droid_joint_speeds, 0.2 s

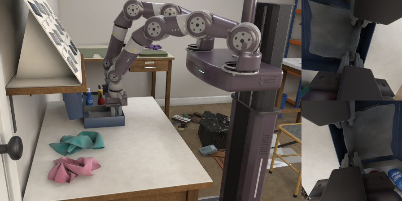R joints 14 70 3 91 -151 -23 49, 462 -248 30, -3 20 -98, 100 -1 -3, 15. L joints -35 75 12 58 20 31 -70, 462 -145 29, -3 -19 -98, -100 -1 3, 20. Torso joints 793. Base. Camera 612 1099 574, -23 -91 -35, -97 23 3

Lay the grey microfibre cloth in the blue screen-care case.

[0.02, 0.01, 0.00, -0.02, 0.04, -0.02, -0.04, 0.79, 0.00, 0.01, -0.01, -0.02, -0.01, 0.01, 0.01, 0.78, 0.000, 0.000, 0.000, 0.00]
